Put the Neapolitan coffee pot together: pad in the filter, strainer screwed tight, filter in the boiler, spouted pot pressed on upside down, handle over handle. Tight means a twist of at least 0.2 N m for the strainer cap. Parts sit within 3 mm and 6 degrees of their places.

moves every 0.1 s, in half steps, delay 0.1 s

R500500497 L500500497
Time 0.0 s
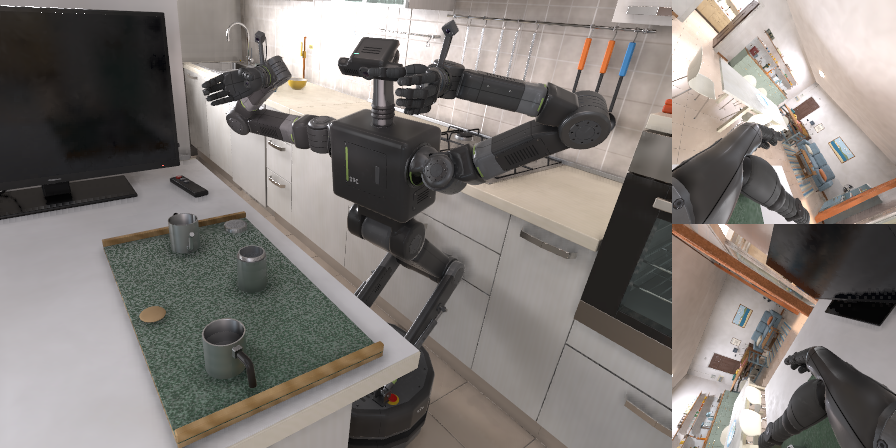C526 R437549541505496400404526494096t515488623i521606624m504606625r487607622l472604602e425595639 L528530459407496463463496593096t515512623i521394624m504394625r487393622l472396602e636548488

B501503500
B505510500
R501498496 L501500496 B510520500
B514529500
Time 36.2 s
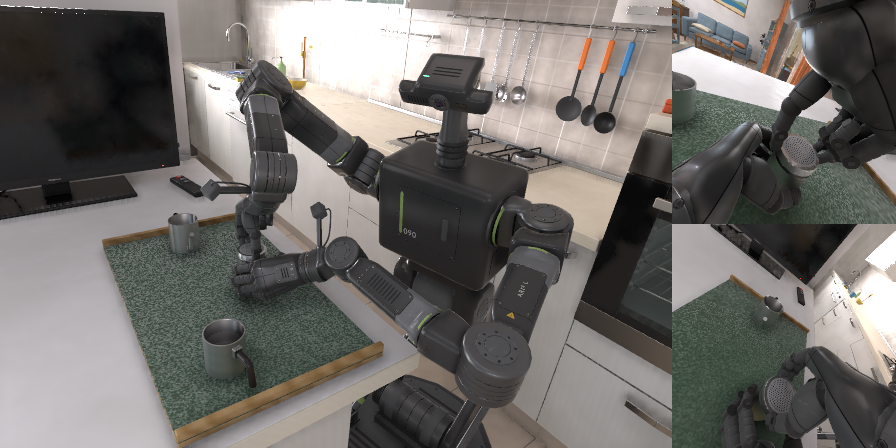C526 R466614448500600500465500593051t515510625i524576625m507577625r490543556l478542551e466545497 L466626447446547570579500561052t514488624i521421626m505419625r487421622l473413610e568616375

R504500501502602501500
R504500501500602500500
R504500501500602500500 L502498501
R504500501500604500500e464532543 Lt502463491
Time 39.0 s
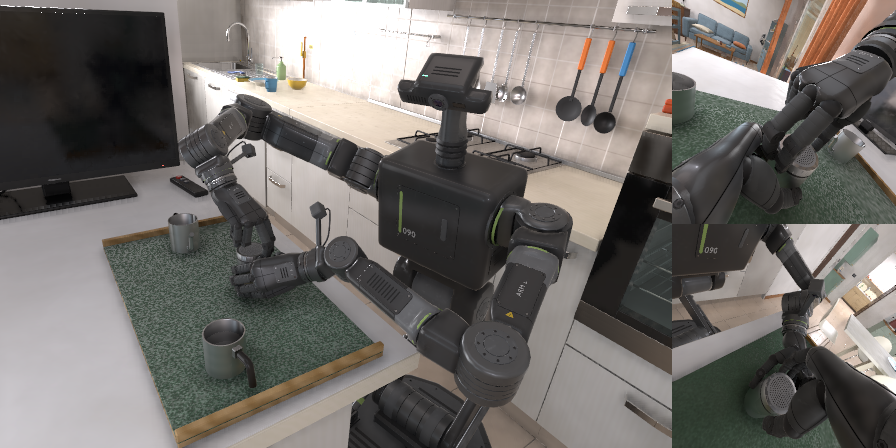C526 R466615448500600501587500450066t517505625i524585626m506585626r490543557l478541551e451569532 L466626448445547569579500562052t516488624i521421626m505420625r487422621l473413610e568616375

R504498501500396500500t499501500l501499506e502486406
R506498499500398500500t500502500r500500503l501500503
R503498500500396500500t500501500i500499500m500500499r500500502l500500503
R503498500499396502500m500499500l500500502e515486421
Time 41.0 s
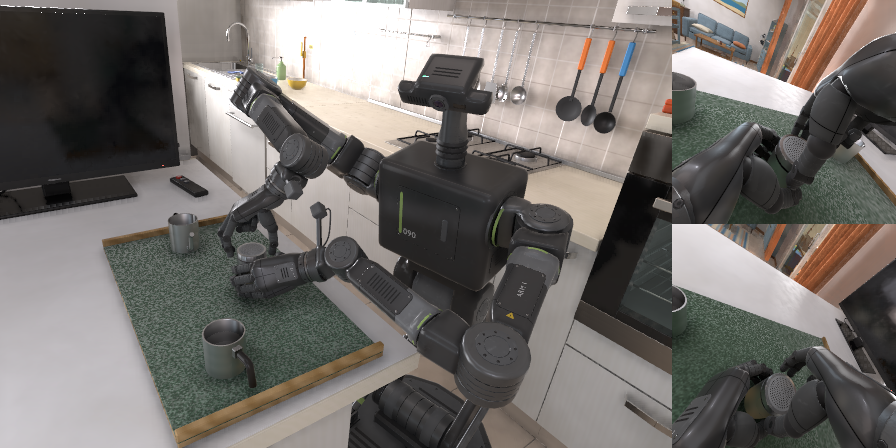C526 R466615447501600502402501482067t515506625i524588626m506588626r490540566l479539560e457552522 L466626447446547570579500562052t515488624i521421626m503420625r488421622l473413610e568616375

R502498501498398499500
R502498501498398499500e494566586
R503498500498402499500
R503498500498408499500
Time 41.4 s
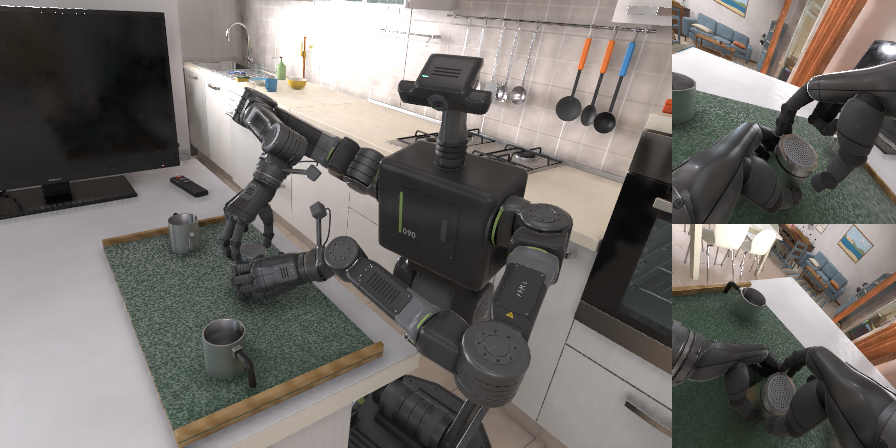C526 R466615448500600502442501419067t515506625i523588626m506588626r490540566l479539560e454567542 L466626448446547569579500562052t515488624i521421626m503420625r488421622l473413610e568616375

R501498498498438499500
R501498498498474499500
R503498500
hold
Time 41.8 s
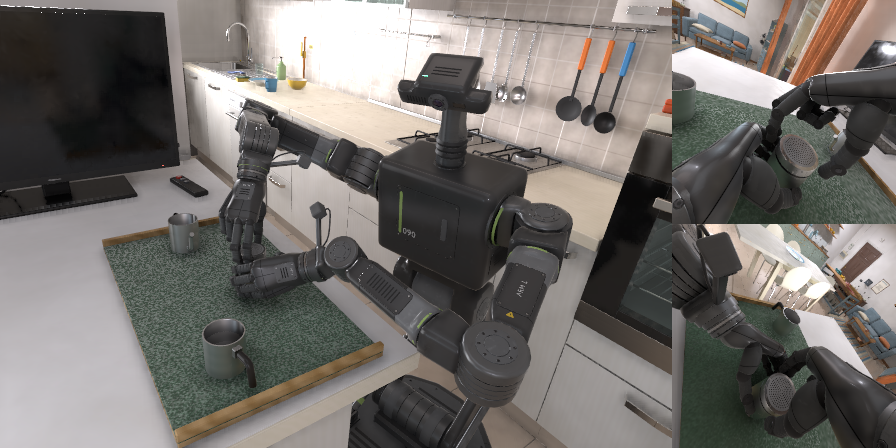C526 R466615447500600501484501401067t515506625i524587626m506587626r490540566l479539560e453573547 L466626447446547570579500562052t515488624i521421626m503420625r488421622l473413610e568616375

hold
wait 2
R504500501
hold
R504498501
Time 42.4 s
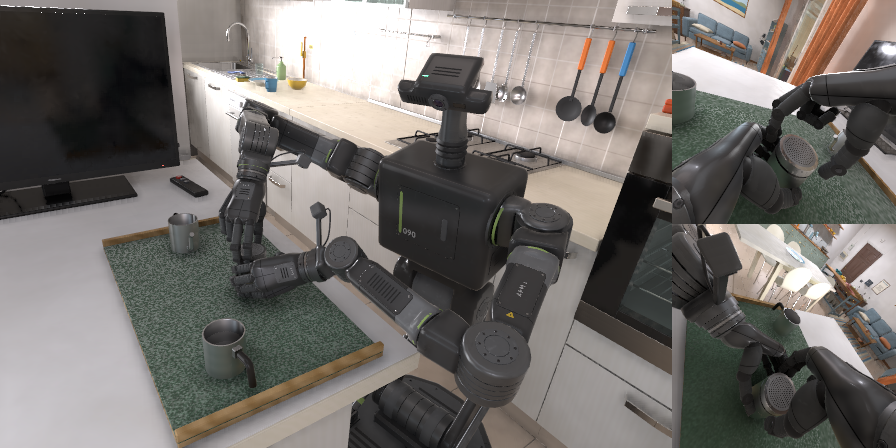C526 R466615448501600501484501401067t515506625i524587626m506587626r490540566l479539560e453574548 L466626447445547570579500562052t515488624i521421626m503420625r488421622l473413610e568616375

Rm501501499
hold
Rt500503500i500496500m500496500
Rt500504500
Rt500504500i500496500m500495501
Rt500504500i500496500m500495500
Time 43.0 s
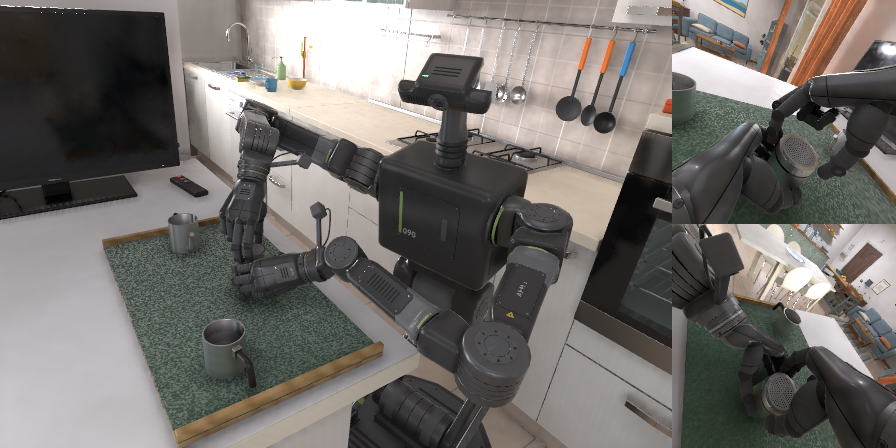C526 R466615448501600501484501401062t515508625i524584626m506585625r490540566l479539560e453574548 L466626448446547570579500562052t515488624i521421626m503420625r488421622l473413610e568616375

Rt500504500i500495500m500495500
Rt500504500i500495500m500500499
R502498501502514501500i500499500m500498500
R503498502502548501500t501518498i499493499m500491498r500501498l500500498e503476487
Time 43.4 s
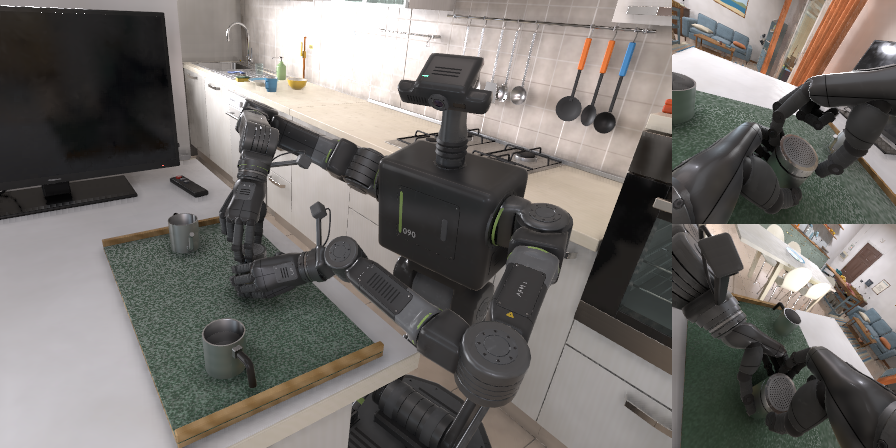C526 R466615448501600501482501402056t515511625i524581626m506582625r490540566l479539560e453574548 L466626448446547569579500562052t515488624i521421626m503420625r488421622l473413610e568616375

R504498501502578501500t503531494i498485498m499484497r500500497l500500497
R503498500502594501500t503535491i498482497m499481495r500500497l501500497
R503498500502602501500t503536491i498479497m500479495r500500497l501501497e506434424
R503498500500604503500r500500497
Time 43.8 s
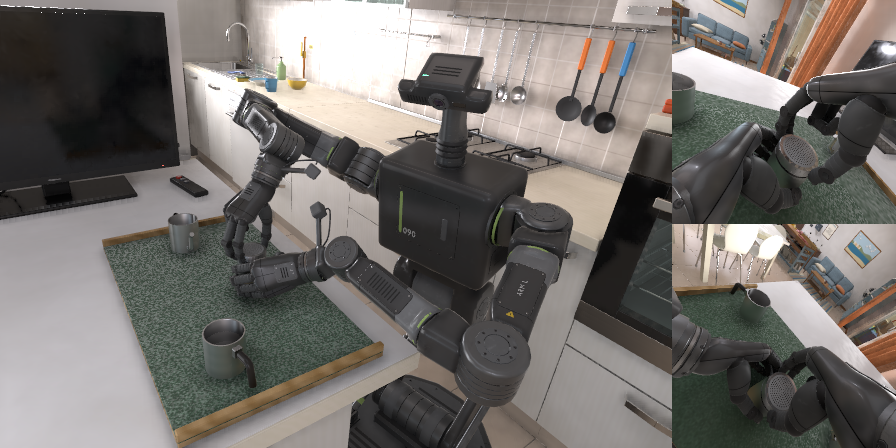C526 R466615448501600502431502427052t515514624i524581625m506581625r490540563l479539557e454566541 L466626448446547570579500561052t515488624i521421626m503420625r488421622l473413610e568616375

R503498500500604503500i498480496r500500497l500500498e517434399
R503498500502604501500t503536490r500500497l500500498
R503498500502604501500e526454401
R503498500502604501500t504537490r500501497l500501498
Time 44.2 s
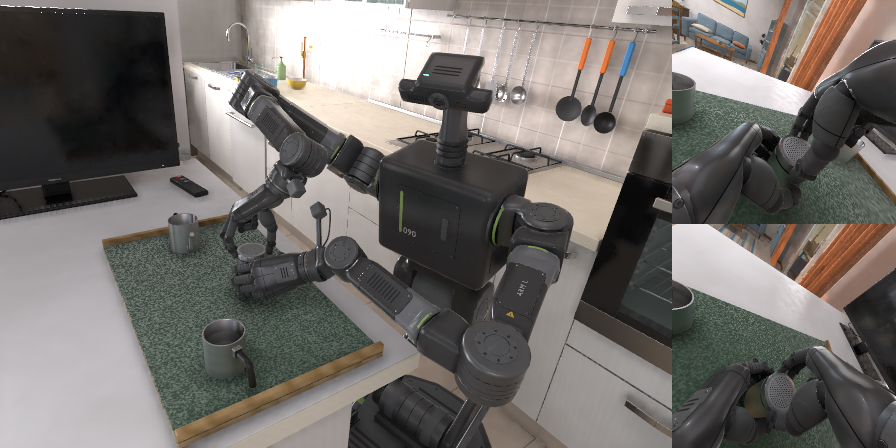C526 R466615448501600501400501495052t515513625i525580625m507580625r490540559l479540554e457553521 L466626448446547570579500561052t515488624i521421626m504420625r488421622l473413610e568615375

R503498500502604501500e538462418
R503498500502604501500e538468428 Lt501463490i499520496m501512497
R503498500502604501500i497481497r499501499l500501499
R502498501502602501500e512502451
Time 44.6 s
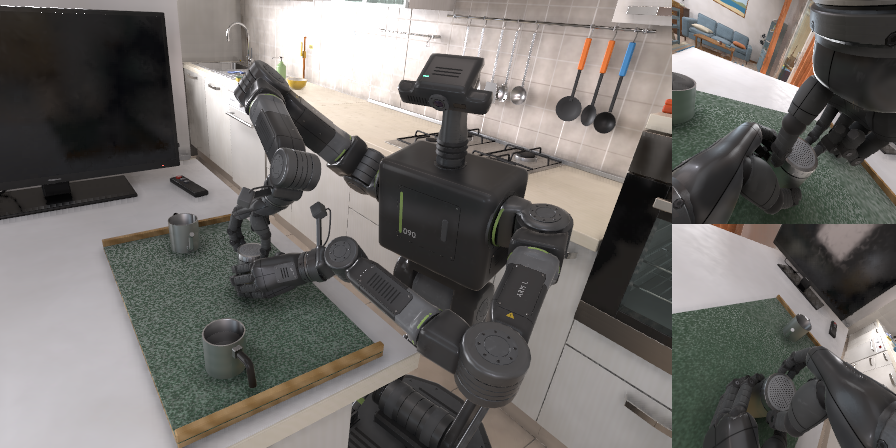C526 R467615448501600501425500566052t515513625i525579625m507580625r490541557l479540552e464545503 L466626447446547570579500562052t515488624i521422626m504420625r488421622l473413610e568616375

R502498501502604501500
R503498502502602501500m499481495r500502499l500501499
R503498502500602500500
R502498501499602502500
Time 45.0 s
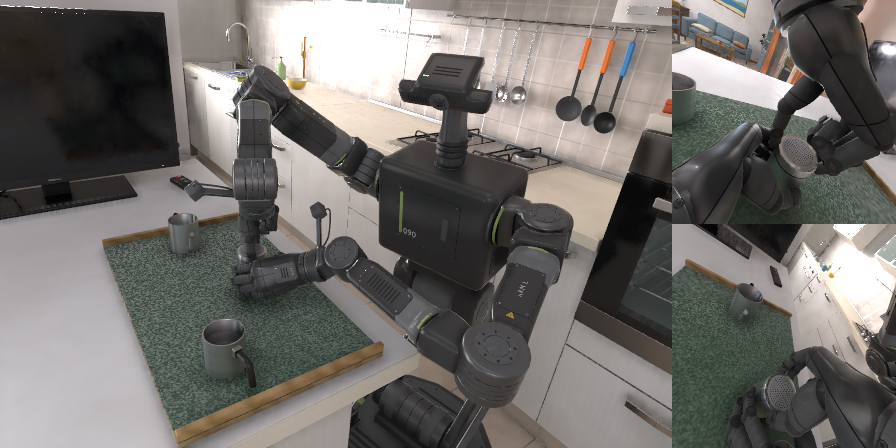C526 R466615448501600501492499600052t515513625i525580625m506580625r490543556l478542551e466547495 L466626447446547570579500561052t514488624i521422625m504420625r488421622l473413610e568616375

R502498501502604501500
R503498502502602501500
R503500502500602500500e470524545
R503498502500602500500e460538562 Lt502463490r500506499
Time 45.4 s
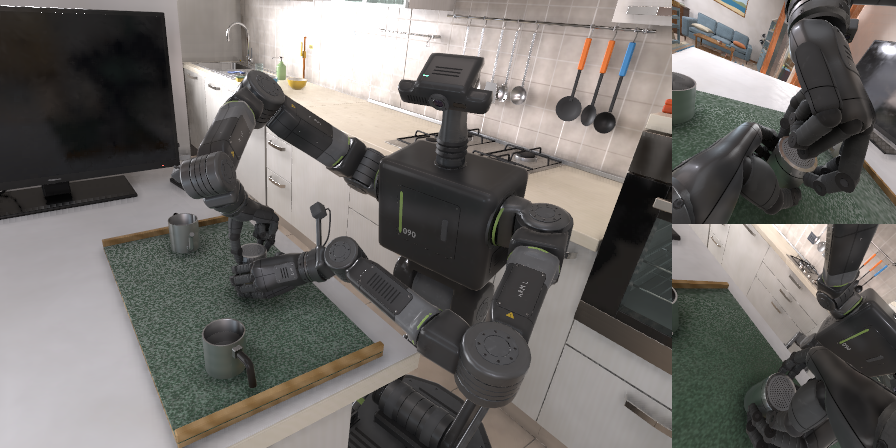C526 R466616447501600501564499577052t515513625i524580625m505580625r490543556l478542551e462550497 L466626447446547570579500561052t515488624i521421625m504420625r488421622l473413610e568616375

R502498501500602500500e458546574
R502498501502602501500e463548585
R503498502502604501500
R503498502500604500500e484532599
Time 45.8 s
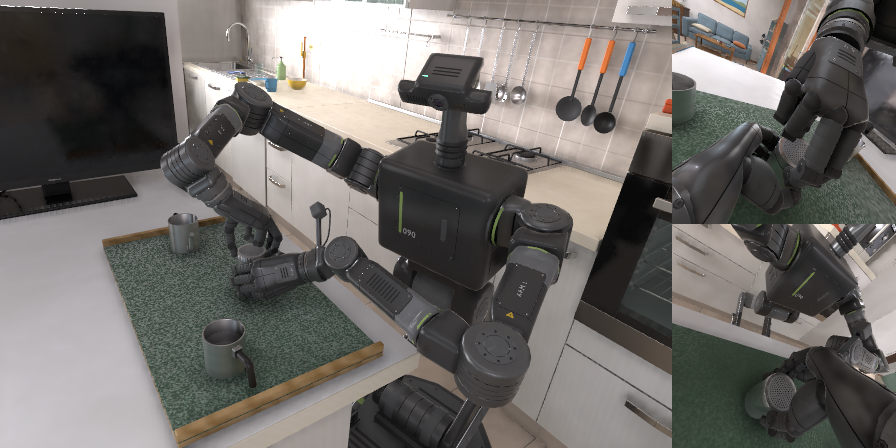C526 R466616448501600501599499511052t515513625i524580625m505580625r490543556l478542551e454558513 L466626447446547570579500561052t515488624i521421625m504420625r487421622l473413610e568616375

R504498501499602502500
R503498500499602502500e503524595
R503498500500604503500e506528590
R502498501500600503500
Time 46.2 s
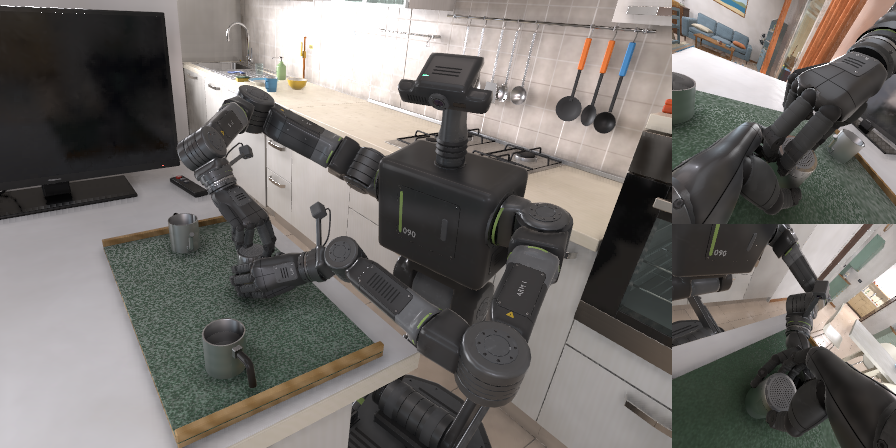C526 R466616448501600501579500439051t515513625i524580626m505580625r490543556l478542551e453563533 L466626448446547570579500561052t515487624i521421625m504420625r487421622l473413610e568616375

R503498500499594502500
R504498501499562502500
R504498501498524503500
Lt503463491
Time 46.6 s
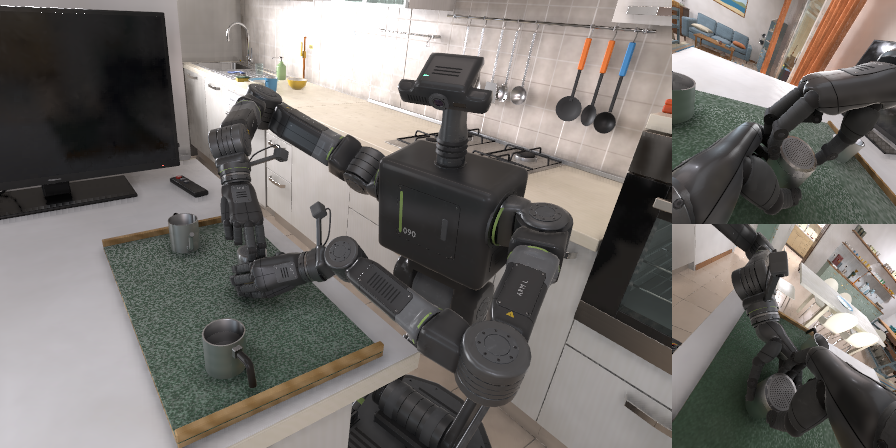C526 R467616448501600501535501406051t515513625i524580626m505580625r490543556l478542551e456564546 L466626448446547570579500561052t515488624i521421625m504420625r487421622l473413610e568616375

hold
Rt502530493i498484497m501485496
R503498500t500512499i499494500m500494499e496510499
R503498500500498500500t500499500i500501500m499500500e494514498
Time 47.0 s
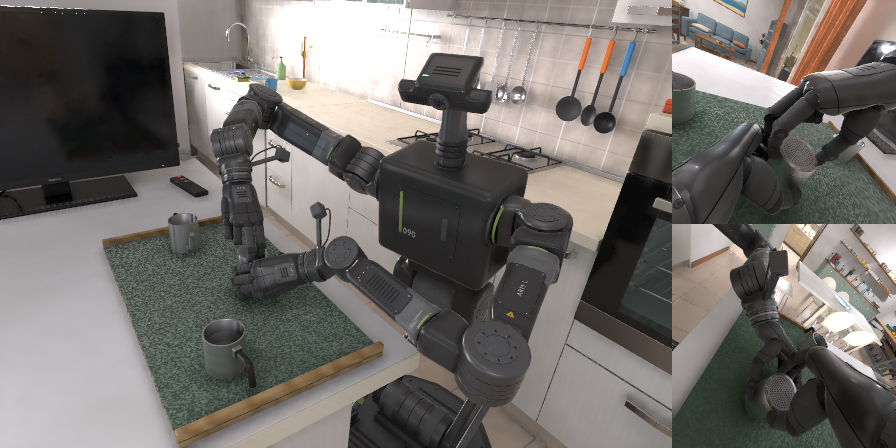C526 R466616448500600500535500406052t515513625i524580625m506580625r490543556l478542551e456564546 L466626448446547570579500561052t515488624i521422625m504420625r487421622l473413610e568616375

R502498501500496500500t500499500i500501500m500501500e494514498
R502498501500492500500t500499500i500502500m500502500e494514495
R503498500500462500500t500499500i500502500m500502500
R503498500500426500500t500495500i500504500m500504500r500499501l500500501
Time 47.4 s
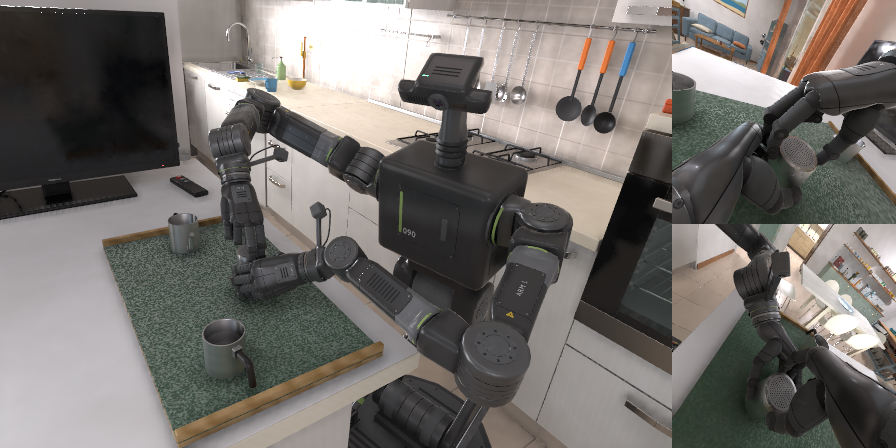C526 R466616448500600501541501409057t515511625i524583626m505583626r490543556l478542551e455567546 L466626448445547569579500562052t515488624i521421625m504420625r487422622l473413610e568616375

R503498500500404500500t500493500i500507500m501508500r500498504l500498504
R503498500498398499500t500495500i500504500m501506500r500499503l501497504
R503498500498396499500t500499500m501501500r500499506l501499503
R503498500500396500500l500500502e490498404
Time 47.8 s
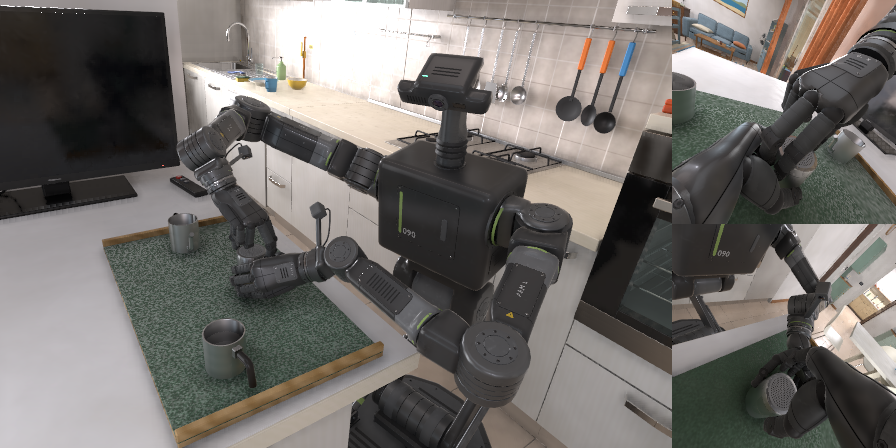C526 R466616448500600500590500457069t515505625i524588626m506589626r490542559l478540554e451569533 L466626447446547570579500562052t516488624i521421625m504420625r487422622l473413610e568616375

R506498499501396498500l500500502e502484403
R507498500500396500500r500500502
R504498501499396502500r500500502l500500502
R502500501500396503500r500500502e514490420
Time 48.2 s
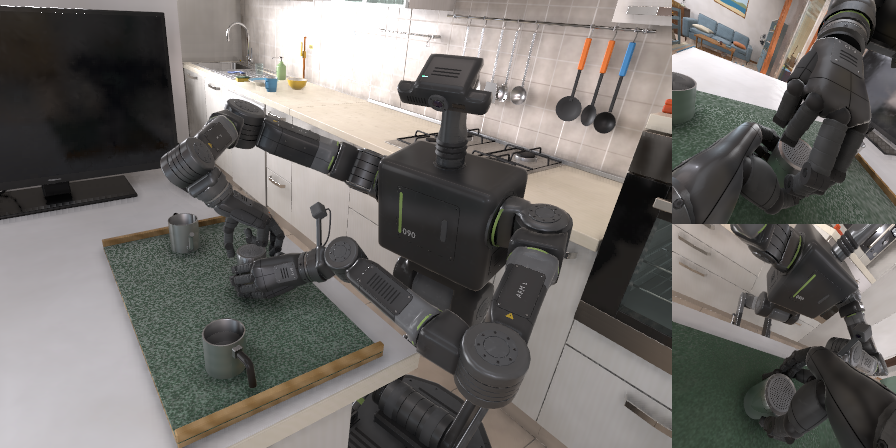C526 R467616448502600500595499532067t515505625i524588626m506587626r490541564l478540557e450568514 L466626447445547569579500562052t516488624i521421625m504420625r487422622l473413610e568616375

R501500498502396501500l500500502e526466429
R503498500500396503500r500499501l501500501e540438438
R503496500499396502500e547430453
R503496500499396502500l501499501e543440467
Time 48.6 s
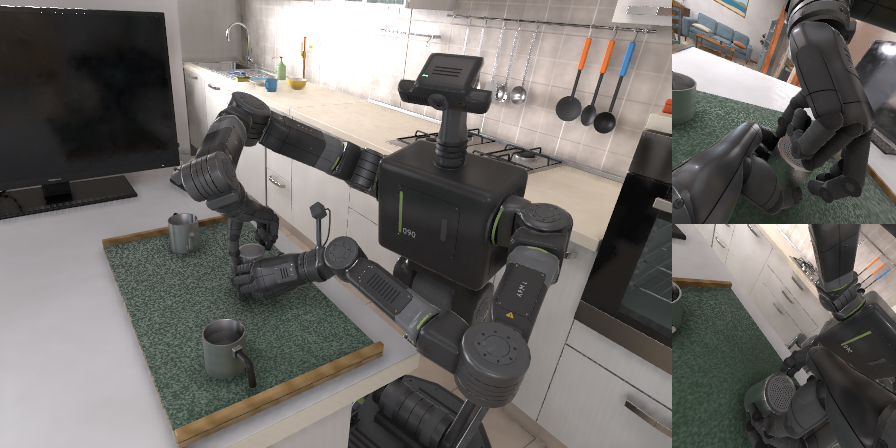C526 R466616448502600500545499589067t517506625i524588626m506587626r490540566l478540559e455561499 L466626447445547570579500562052t516488624i521421625m504420625r487422622l473413610e568616375

R502498501499396502500e536450482
R500498500499400502500t497498500e535450494
R500498500500432503500t497498499e527462498
R502496501502474501500t499499500
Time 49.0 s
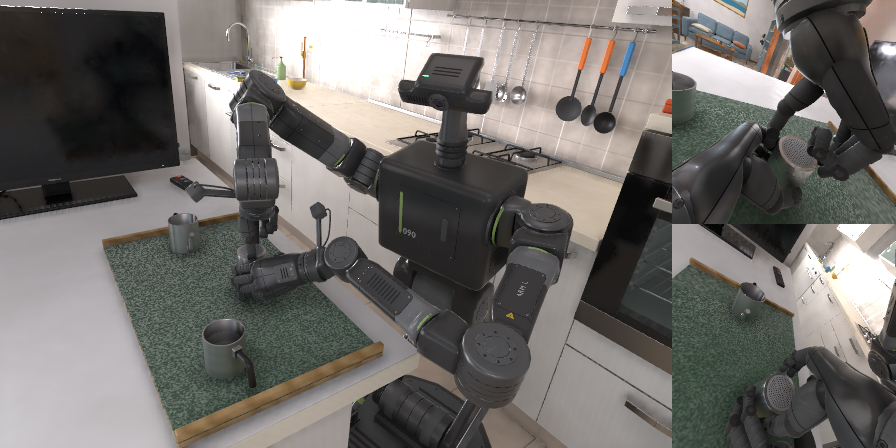C526 R466616448502600501475500597067t515506625i524588626m506587626r490540566l479539560e463549496 L466626447446547570579500562052t516488624i521421625m504420625r487422622l473413610e568616375

R502498501500496500500 Lt501463490r501506499
Rt501500500
Rt501501500i499499500m500498500
Rt501504500i499496500m500495500
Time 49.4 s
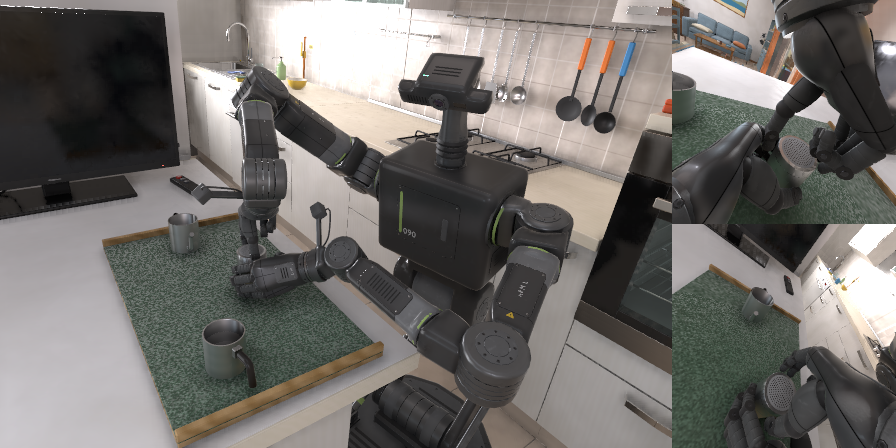C526 R466616448502600501470499595067t515506625i524588626m506587626r490540566l479539560e465547496 L466626448446547570579500562052t516488624i521421625m504420625r488422621l473413610e568616375

Rt500504500
Rt500504500i500496500m500495500
Rt500504500i500496500m500495500
Rt500504500i500496500m500494500
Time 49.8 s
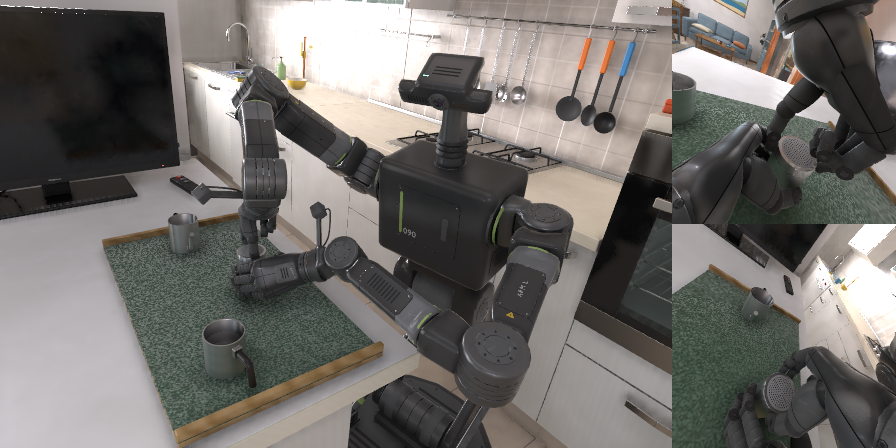C526 R466616448501600501470500595058t515510625i523583626m506581626r490540566l479539560e465547496 L466626448446547570579500562052t516488624i521421625m504420625r488422621l473413610e568616375

R503498500500504500500t500499500i500496500m500499500
R503498500500530500500i500495500
R503498500500558500500t501512499i500495499m500493498r500500499l500500499
R502498501502574501500t502527496i499490498m500487496r500500497l500500498e499506492
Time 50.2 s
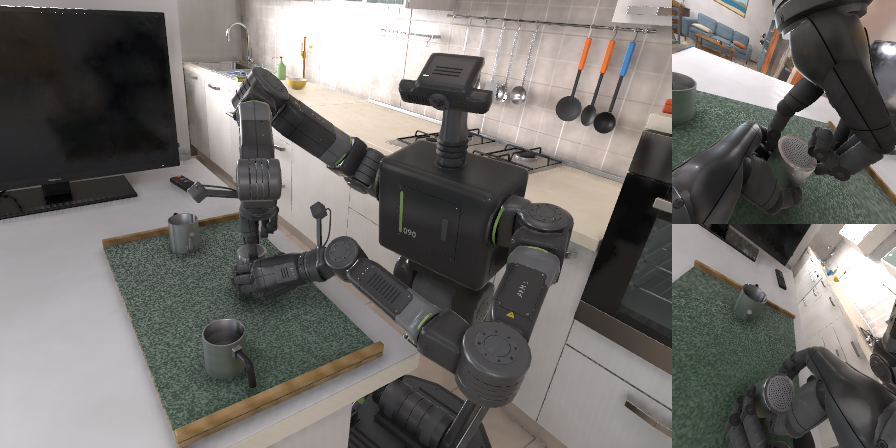C526 R467616448502600501484499599056t515509625i524580626m506580626r490540566l479539560e465548495 L466626447446547570579500562052t516488624i521421625m504420625r488422622l473413610e568616375

R502498501502578501500t503539491i498484497m499481494l501500497
R503496500499576502500r500500497
R502496501500574500500t504538490i498483497m499480494r500500497l501501497
R503496502500570500500r500500497e492502517
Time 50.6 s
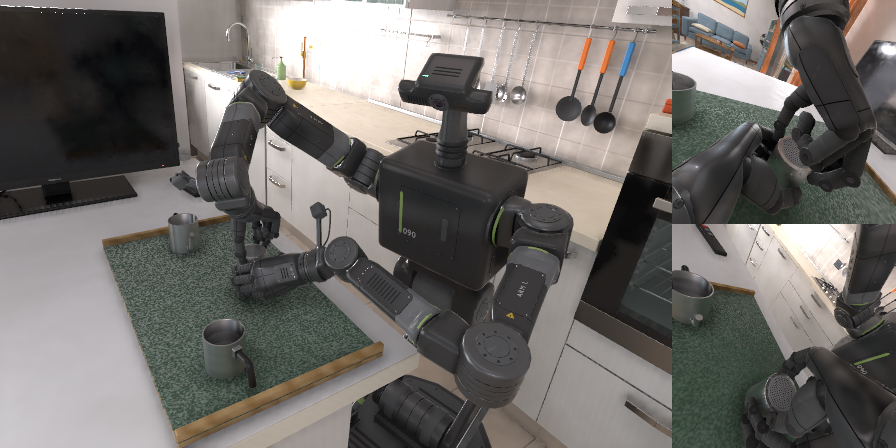C526 R466616447501600500540499592052t515512624i524579625m506579625r490540562l479539556e464549495 L466626447446547570579500561052t516488624i521422625m504420625r488422621l473413610e568616375

R503496502500560500500r500500497l500500498e489506521
R504496501500546500500t504537491r500500497l500500498e482516524
R503498500500534500500
R503498500500530500500e485516519
